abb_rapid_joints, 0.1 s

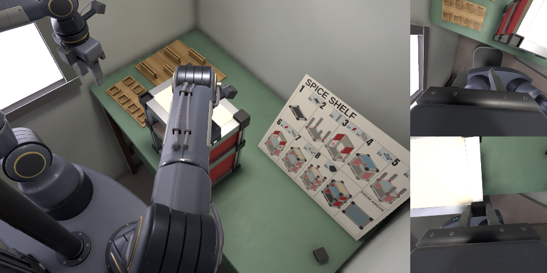R joints -68 0 -40 111 -18 78 47, 320 -150 1081, 1 0 -100, -24 -97 0, 32. L joints -10 -6 19 104 -16 91 29, 300 169 1145, 0 0 -100, 0 -100 0, 48. Torso joints 496. Base. Camera 13 -394 1746, 43 31 -85, 59 -81 0
T_ROB_R: MoveAbsJ [-67.9,0.4,-40.2,111.1,-18.1,78.5,46.7], vmax, fine, tool0;
T_ROB_R: g_MoveTo 32.3;
T_ROB_L: MoveAbsJ [-9.6,-5.5,19.2,103.6,-15.8,91.5,29.3], vmax, fine, tool0;
T_ROB_L: g_MoveTo 48.3;
Set_torso [495.6];
Set_base [0.0,0.0,0.0];

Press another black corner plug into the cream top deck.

T_ROB_R: MoveAbsJ [-67.7,0.6,-40.4,111.8,-17.9,77.7,46.5], vmax, fine, tool0;
T_ROB_R: g_MoveTo 0.1;
T_ROB_L: MoveAbsJ [-9.6,-5.5,19.2,103.4,-15.8,91.6,29.3], vmax, fine, tool0;
